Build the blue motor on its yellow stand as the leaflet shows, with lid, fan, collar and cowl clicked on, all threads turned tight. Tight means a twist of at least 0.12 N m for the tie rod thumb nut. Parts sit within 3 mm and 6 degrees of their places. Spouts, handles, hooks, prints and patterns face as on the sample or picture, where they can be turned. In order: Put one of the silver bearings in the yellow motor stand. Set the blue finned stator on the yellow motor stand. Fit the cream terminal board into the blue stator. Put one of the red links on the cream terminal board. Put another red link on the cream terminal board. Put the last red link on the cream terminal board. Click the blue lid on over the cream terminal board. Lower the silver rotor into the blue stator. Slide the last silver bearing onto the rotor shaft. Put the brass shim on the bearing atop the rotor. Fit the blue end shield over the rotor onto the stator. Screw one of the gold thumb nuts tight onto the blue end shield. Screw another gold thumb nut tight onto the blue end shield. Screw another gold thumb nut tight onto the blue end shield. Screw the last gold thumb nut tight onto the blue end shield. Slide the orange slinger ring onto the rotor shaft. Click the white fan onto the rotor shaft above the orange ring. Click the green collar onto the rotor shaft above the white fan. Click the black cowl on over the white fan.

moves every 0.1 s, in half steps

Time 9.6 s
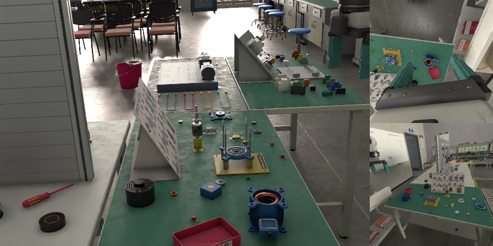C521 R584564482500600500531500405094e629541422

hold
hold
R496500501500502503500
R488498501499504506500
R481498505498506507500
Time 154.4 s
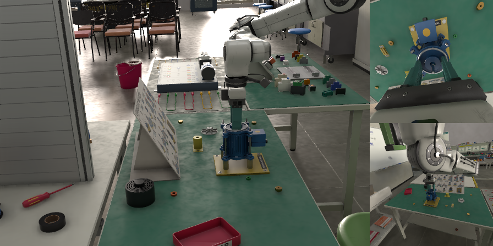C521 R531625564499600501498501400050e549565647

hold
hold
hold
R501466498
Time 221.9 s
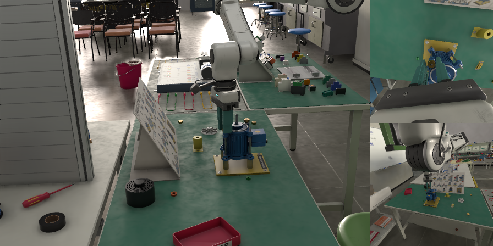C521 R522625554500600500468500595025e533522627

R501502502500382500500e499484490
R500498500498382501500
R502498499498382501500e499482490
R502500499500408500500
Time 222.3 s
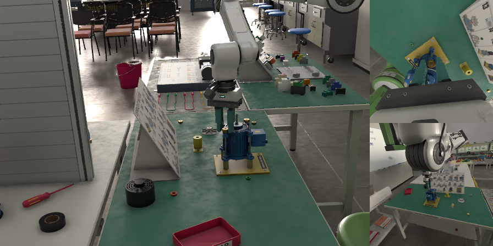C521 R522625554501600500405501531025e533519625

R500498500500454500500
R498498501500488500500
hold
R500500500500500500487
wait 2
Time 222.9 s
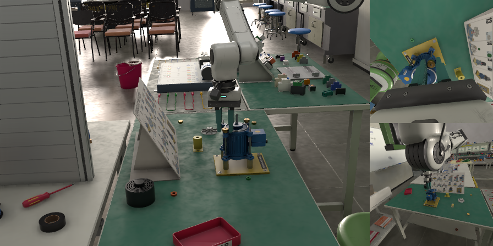C521 R522625554501600500402501520025e533518624

hold
hold
hold
hold
hold
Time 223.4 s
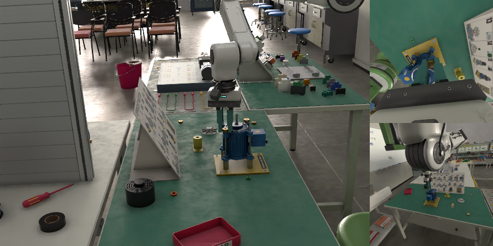C521 R522625554501600500402501520018e533518624

R500498500500524500500
R500498500500570500500e501506504
R500498500500604500500
R500498500500616500500e501516510
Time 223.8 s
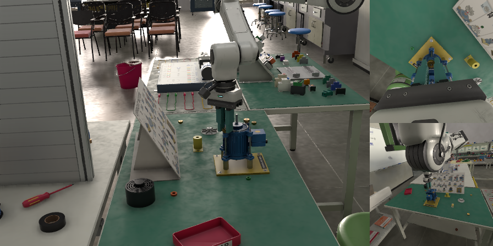C521 R522625554501600500425501566018e533520625

R500498500500616500500
R500498500500616500500e501516510
R500498500500618500500
R500498500500618500500e502516506
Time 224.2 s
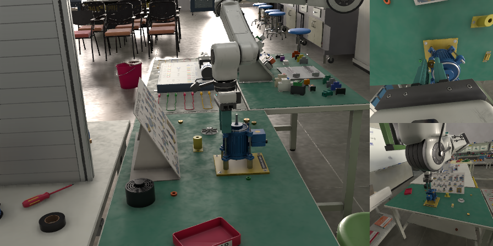C521 R522626554500600500499500600018e534524628

R500498500500618500500
R500498500499618498500
R500498500499618498500e501518512
R500498500499618498500
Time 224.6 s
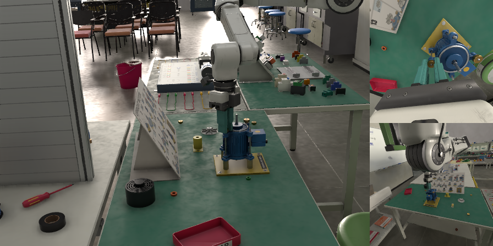C521 R522626554500600499566501575018e534528630

R500498500502618499500e501520510
R501498502502618499500
R501498502499618498500e502522508
R501498502499618498500
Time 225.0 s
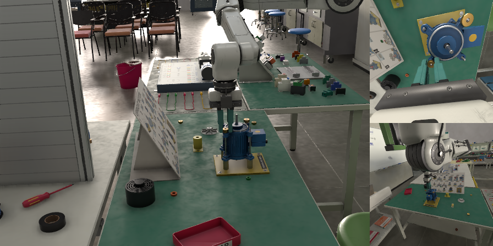C521 R522626554500600500600500491018e535533632

R501498502499618498500
R501498502500618500500e505526509
R501498502500618500500
R501498502499618498500e505522509
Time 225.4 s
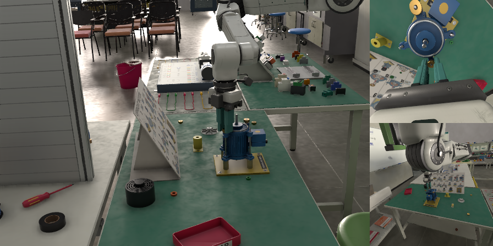C521 R522626554500600500560500420018e536539634

R501498502499618498500
R501498502500618500500
R501498502500618500500e508534506
R501498502500618500500
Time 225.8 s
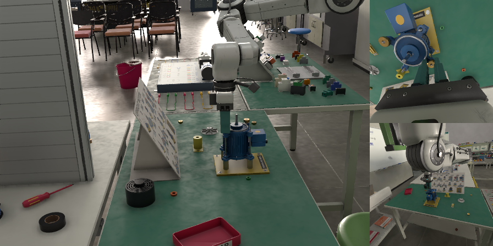C521 R522626554500600500481500402018e537545636

R501498502499618498500e508528506
R501498502499618498500
R501498502500594500500
R501498502502550499500
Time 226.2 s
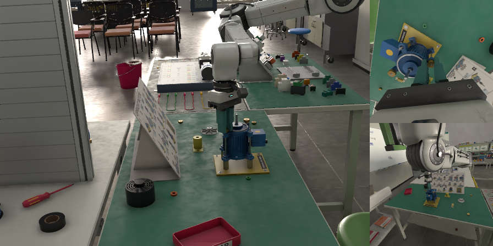C521 R522626554500600500422500438018e539552637

hold
hold
R501498502500530500500e500500500
R501498502500556500500
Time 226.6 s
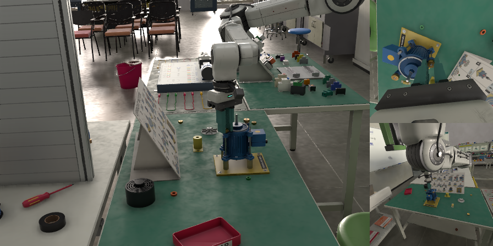C521 R522626554500600500413500451018e539553637

R501498502500546500500
hold
hold
hold
R501498502502500499510
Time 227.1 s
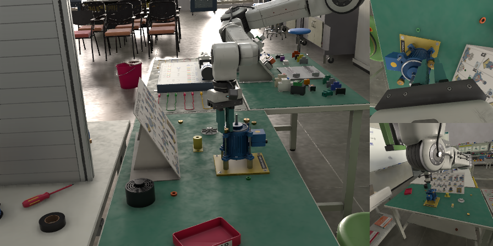C521 R522626554500600500407500464018e540555637

R501498502502500499508
hold
R501498502500500500500
hold
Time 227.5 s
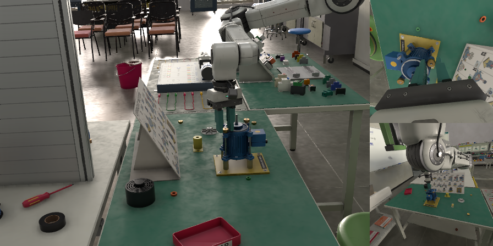C521 R521625554500600500407500464026e540554637

hold
hold
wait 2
R499500498500456500500
R499500498500412500500e491470496
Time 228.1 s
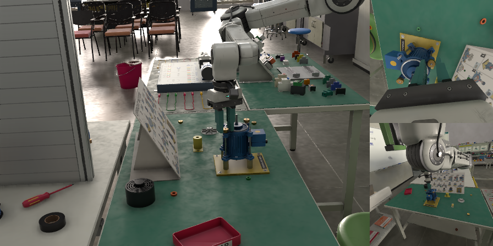C521 R522625554500600500408500461026e539554637

R502498499500392500500
R502498501500392500500e490464495
R500498500500390500500
R499500498500390500500e491468492
